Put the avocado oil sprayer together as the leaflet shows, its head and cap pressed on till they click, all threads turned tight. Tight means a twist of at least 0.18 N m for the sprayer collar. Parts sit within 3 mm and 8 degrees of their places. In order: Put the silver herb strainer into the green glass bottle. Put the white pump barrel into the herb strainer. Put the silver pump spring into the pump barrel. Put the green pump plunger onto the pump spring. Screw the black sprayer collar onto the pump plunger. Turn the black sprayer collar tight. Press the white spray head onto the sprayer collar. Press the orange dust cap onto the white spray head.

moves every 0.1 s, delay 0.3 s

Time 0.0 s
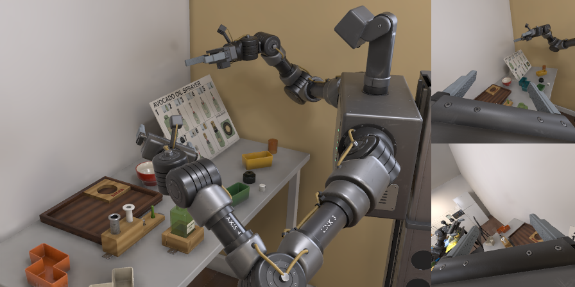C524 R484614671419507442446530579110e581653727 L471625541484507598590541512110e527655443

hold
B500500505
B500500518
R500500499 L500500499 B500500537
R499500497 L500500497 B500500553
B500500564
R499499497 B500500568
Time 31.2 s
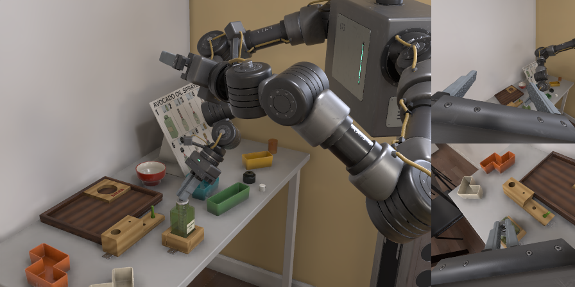C524 R476687577441575470454500589024e501601655 L489569496453507588582541541110e574599421

hold
hold
hold
R494492507499501500500e499491505
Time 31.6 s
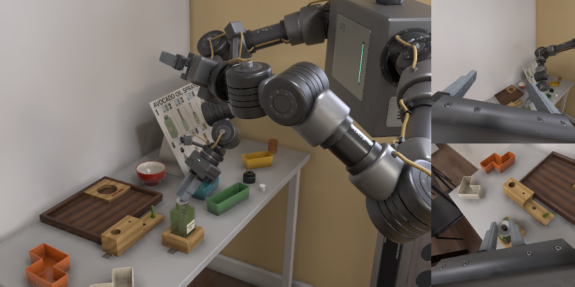C524 R476686577441575470454500589024e501601655 L489569496453507588582541541110e574599421

R487486515499502501500
R476492528499503501500
R469504537500504501500
R463511545500505501500
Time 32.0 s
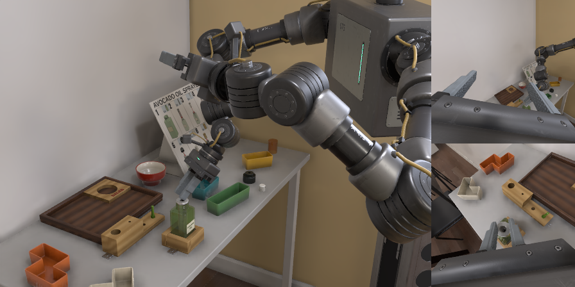C524 R475684578440574470455500589024e501600656 L489569496453507588582541541110e574599421

R463514544499505502500
R466522541499505502500
R471530535500504501500e507513507
R481534523500503501500e505518497
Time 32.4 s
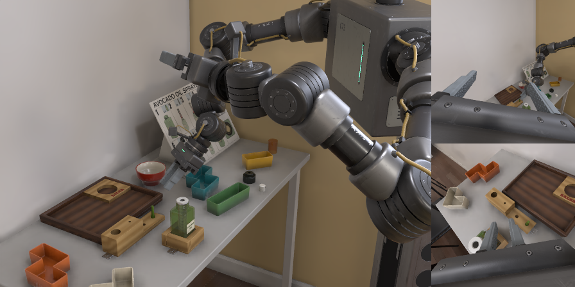C524 R462686593438573473460500592024e503596666 L489569496453507588582541541110e574599421

R490534512500502501500e506524494
R497527504e508525496
R499517501e507518498
R500508501
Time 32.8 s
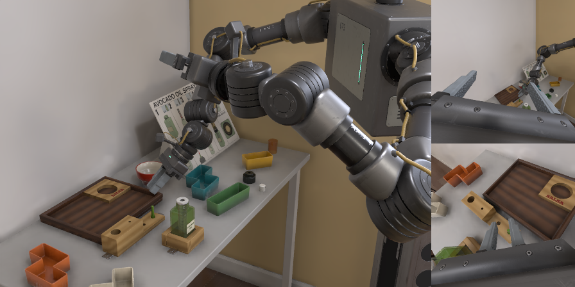C524 R451698605435572476465500594024e506601670 L489568496453507588582541541110e574599421

hold
hold
hold
R500512499500501500496
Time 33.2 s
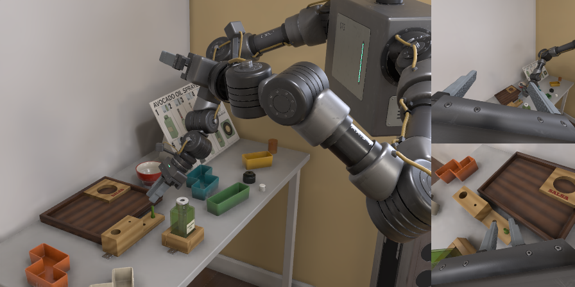C524 R451704606435572476466500594024e509609668 L489568496453507588582541541110e574599421

R500522499
R501523499500500500500
R500514500500500500496
R500507501500500500495
hold
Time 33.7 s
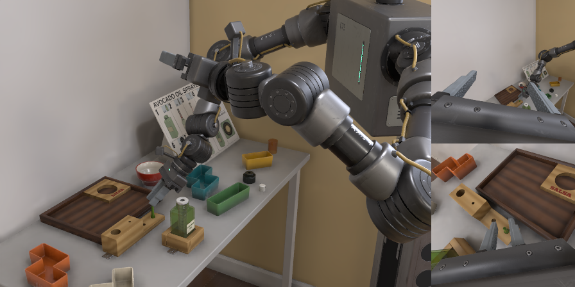C524 R451709606435572477466500594021e509612666 L489569496453507588582541541110e574599421

hold
R501500500500500500496
R500500500
R500500500500500500497
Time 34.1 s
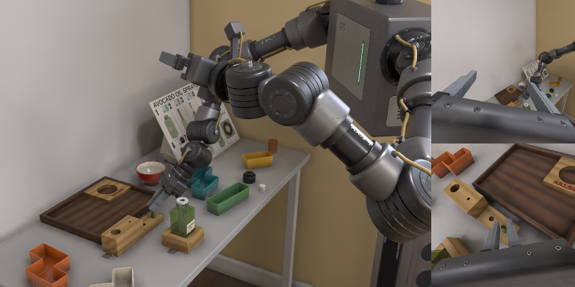C524 R451713606435572477466500594015e510615665 L489569496453507588582541541110e574599421

hold
R500499500500500500497
hold
hold
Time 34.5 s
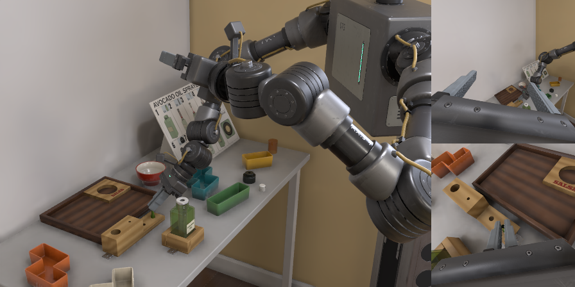C524 R451713606435572477466500594008e510615665 L489569496453507588582541541110e574599421

hold
R500485500
R501469499500499500500
R502453497
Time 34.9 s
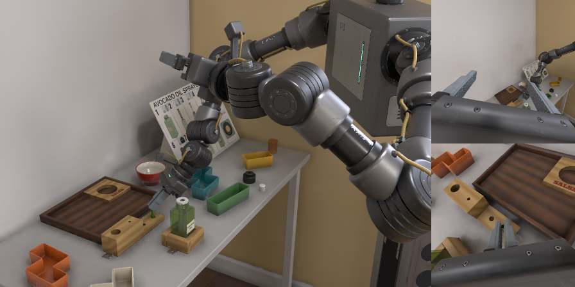C524 R451712606435572477466500594006e510614665 L489569496453507588582541541110e574599421

R506447494500498500500
R512446486500497500500e493466514
R519451477500496500500e492471505
R527460468500496500500e491479495
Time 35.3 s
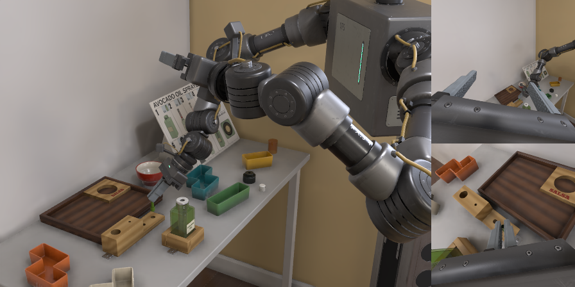C524 R452699605435572476465500594007e508604672 L489569496453507588582541541110e574599421

R532469462500496500500
R536476458500496500500
R536482458500495500500
R531488464500496500500
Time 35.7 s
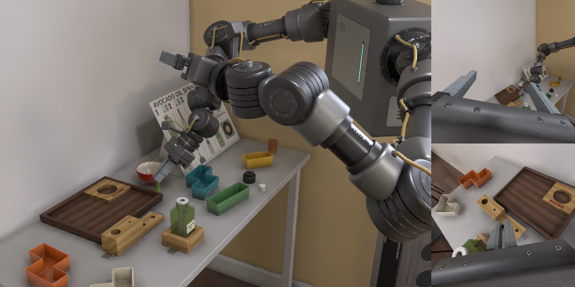C524 R460681595436572473461500592007e505595671 L489568496453507588582541541110e574599421

R525496471500497500500
R515503483e495504483
R506507493500499499500e498503492
hold
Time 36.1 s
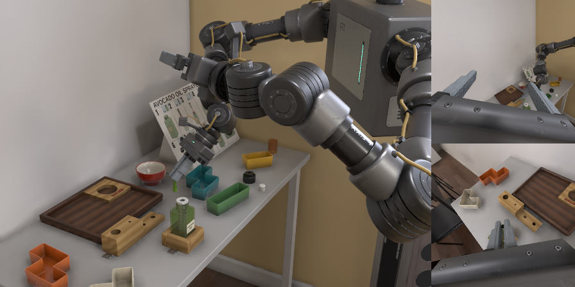C524 R474674580437571469455500589007e502597661 L489569496453507588582541541110e574599421

hold
R500500501
hold
hold
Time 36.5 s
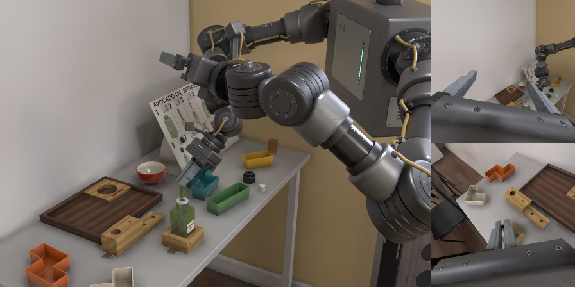C524 R476676577438572468454500589007e501598659 L489569496453507588582541541110e574599421

R500504500
R500508500
R500510500
R500509500
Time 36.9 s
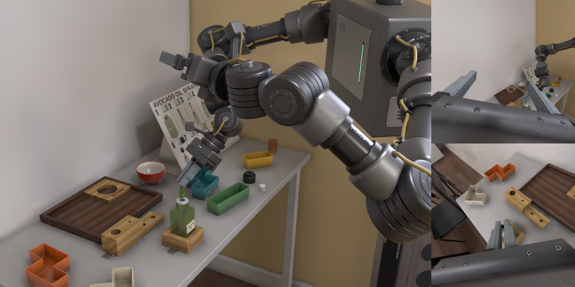C524 R476676577438572468454500589007e501598659 L489569496453507588582541541110e574599421

R501509500
R501509500
R500506500
hold
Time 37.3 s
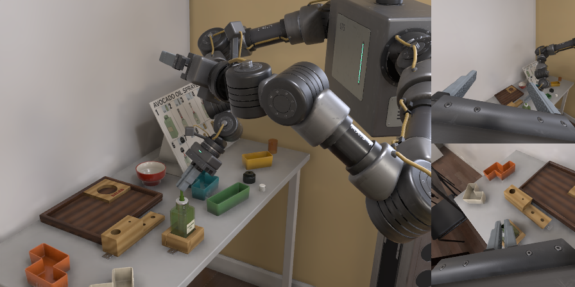C524 R476680577438572468454500589007e502600659 L489569496453507588582541541110e574599421

R500500500
hold
hold
R500499500500500500517
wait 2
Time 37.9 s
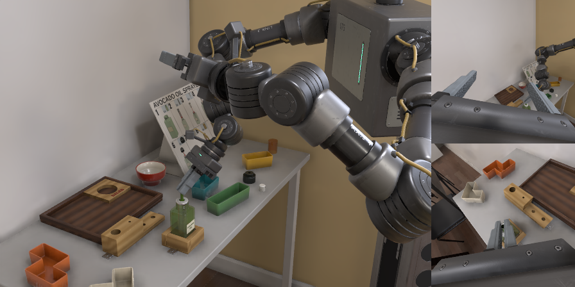C524 R476682577438572468454500589007e502601658 L489569496453507588582541541110e574599421

hold
hold
hold
hold
hold
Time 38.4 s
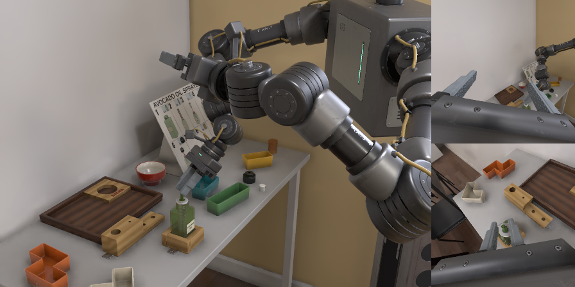C524 R476682577438572468454500589024e502601658 L489569496453507588582541541110e574599421

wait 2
R502486503502500500500
R505475509506499499505
R513478524511498498500e494480498
R521493540516498496510
R525506551518497495500
R526514553518497494504
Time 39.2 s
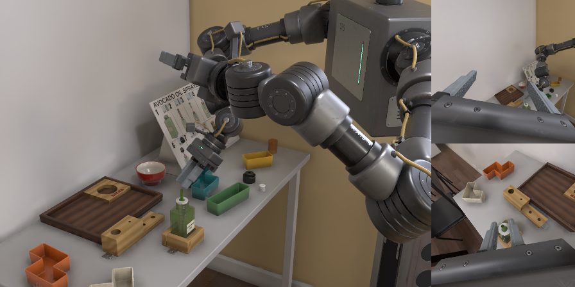C524 R479675580440575472453494588027e501596658 L489569496453507588582541541110e574599421

R527519554517496492500
R528520553516495491504
R529520554514495490500
R530520553513495490505e510502528
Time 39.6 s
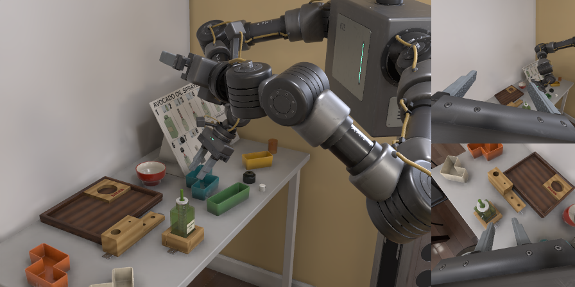C524 R489679601447584488447478582038e501594661 L489569496453507588582541541110e574599421

R529519552511494489500e515501534
R529519551509493488504e520500540
R529519551508493488500
R530518551506493488504
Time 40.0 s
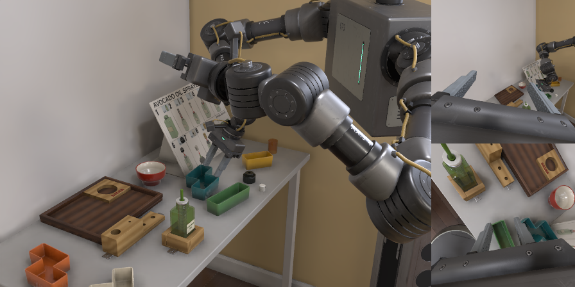C524 R500687622459591500438472573047e505594672 L489568496453507588582541541110e574599421

R530518551505493488500
R529517550503492488505
R530518549501492488500
R529518548500492488504
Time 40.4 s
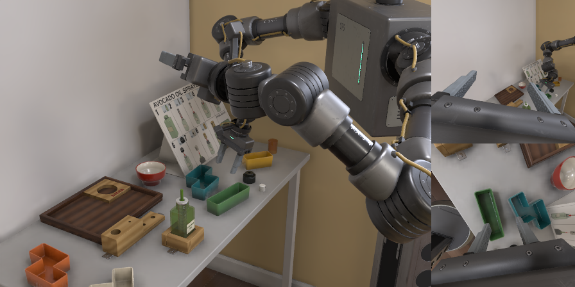C524 R512694642475597506427477564055e517595691 L489569496453507588582541541110e574599421

R530518549499491489500
R528517547497491490500
R523517539496493491500
R517517528497495493500e517496512
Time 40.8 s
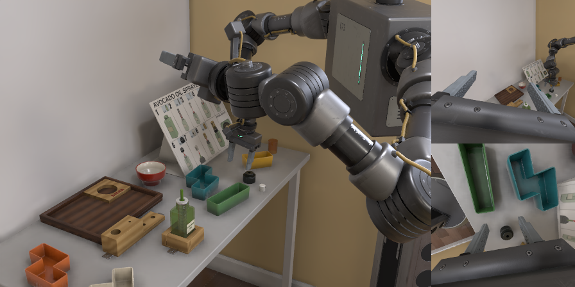C524 R524702662490599505417489555064e534594709 L489568496453507588582541541110e574599421

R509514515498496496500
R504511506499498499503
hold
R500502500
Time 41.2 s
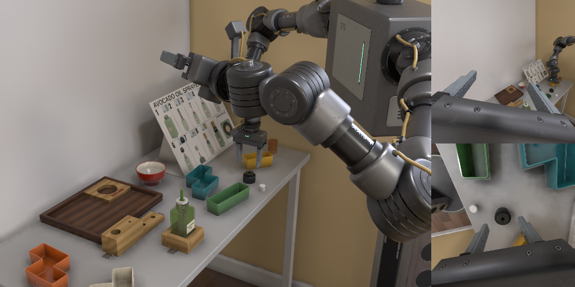C524 R531709675500600500412500548064e543592715 L489568496453507588582541541110e574599421

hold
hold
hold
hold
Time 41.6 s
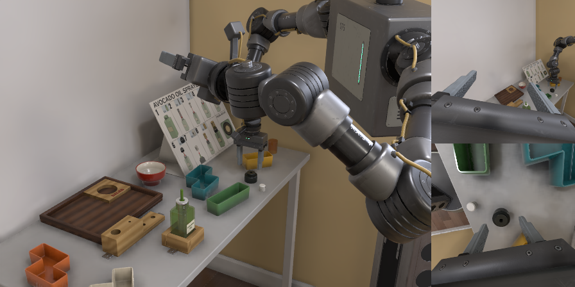C524 R531710675500600500412500548067e543593715 L489568496453507588582541541110e574599421

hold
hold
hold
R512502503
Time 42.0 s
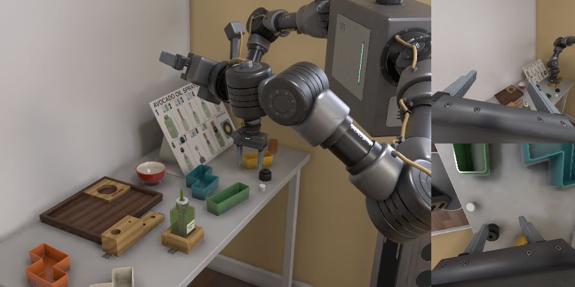C524 R531710675500600500412500548067e543593715 L489569496453507588582541541110e574599421

R524504507e518504508
R537506511e527503513
R541507513500500500496
R540512512
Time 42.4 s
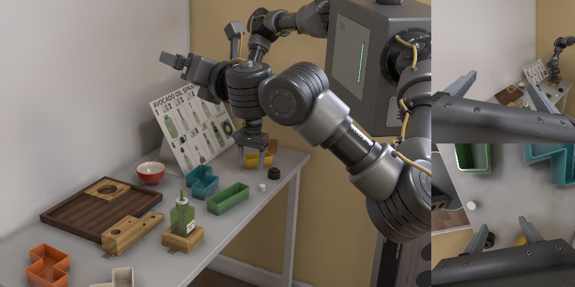C524 R536711676500600500412500548067e546593717 L489569496453507588582541541110e574599421

R532517510
R518521505500500500496
R506522502
R500517499500500500496
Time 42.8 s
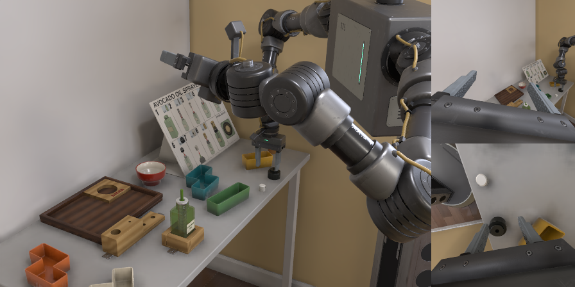C524 R551716681500600500412500548063e554595720 L489568496453507588582541541110e574599421

R500511500
R500505500
hold
hold
